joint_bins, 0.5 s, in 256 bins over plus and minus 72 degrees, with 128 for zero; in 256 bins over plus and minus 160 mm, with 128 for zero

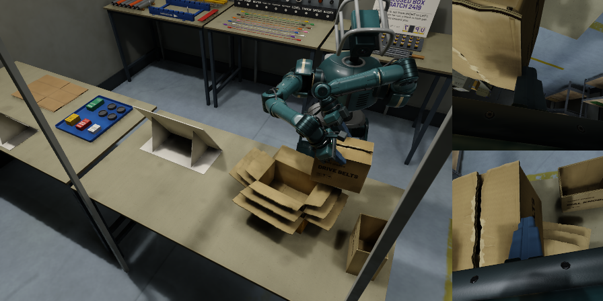R joints 100 20 -78 52 -54 88 -47, 571 -35 363, -11 67 -73, 99 -2 -16, 0. L joints 132 -13 -111 74 -69 110 -32, 433 -11 362, 29 61 -73, -95 28 -14, 0. Torso joints 334. Base. Camera 1415 -209 1170, -69 -21 -69, -24 97 -4

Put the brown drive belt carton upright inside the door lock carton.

128 128 128 128 128 128 128 1 128 128 128 128 128 128 128 0 128 135 116 122
